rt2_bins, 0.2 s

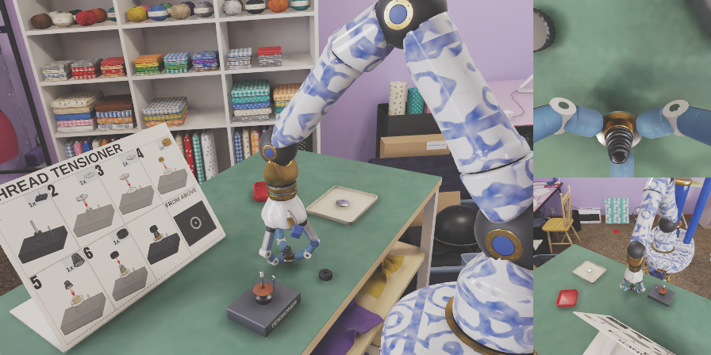R 458 -83 15, -2 0 -100, 98 17 -2, 28, tips 0 -24 132, 18 10 132, -18 11 133. Base. Camera 125 623 565, 42 -81 -42, -90 -43 -7

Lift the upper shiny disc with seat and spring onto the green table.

0 128 128 121 128 128 128 208 128 128 128 128 128 128 128 128 128 128 128 128
